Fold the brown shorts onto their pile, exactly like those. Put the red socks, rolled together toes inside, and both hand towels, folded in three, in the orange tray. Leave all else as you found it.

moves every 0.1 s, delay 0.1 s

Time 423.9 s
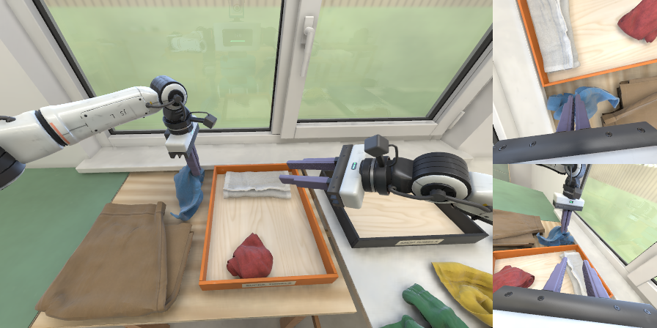C541 R522581334430547554549477584039e628554252 L455599357503599512495512401004e401537294 E500541

L492466502504505501500
L494466502504505501500
L495466501505504500500
L497465501506505500500
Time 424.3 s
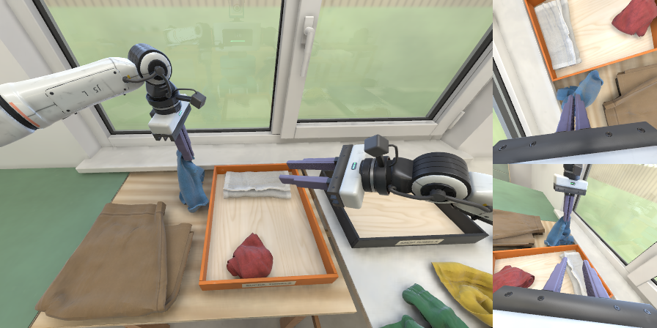C541 R522581334430547554549477584039e628554252 L452586358503598518489518402004e399532293 E500541

L498465501506505500500
L498466500506505499500
L498466500506506498500
L499465501506506498500
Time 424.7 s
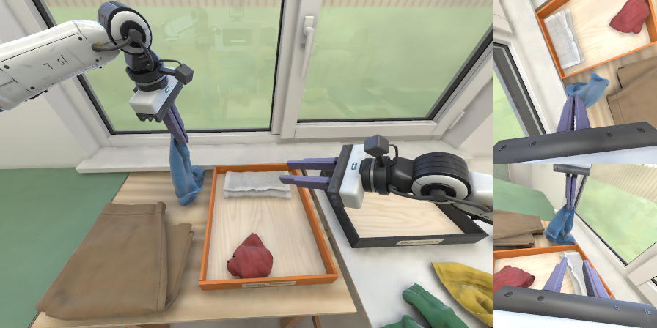C541 R522581334430547554549477584039e628554252 L451570358506596526482527405004e396527290 E500541

L499465501506505498500
L499465500506505498500
L499466500506505499500
L499465501507505499500
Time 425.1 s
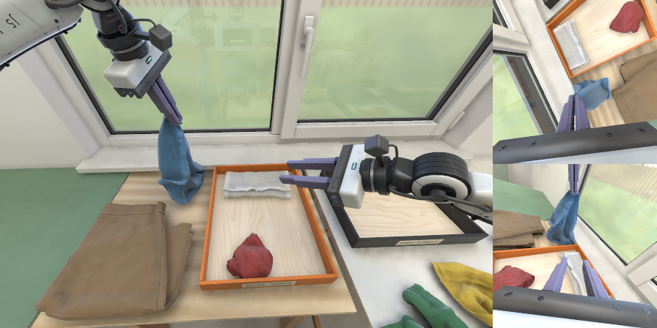C541 R522581334430547554549477584039e628554252 L451555358511593534475536410004e393522287 E500541

L500465501507506498500
L500466500506506498500
L500470500505505499500e498488494
L500475500505504499500
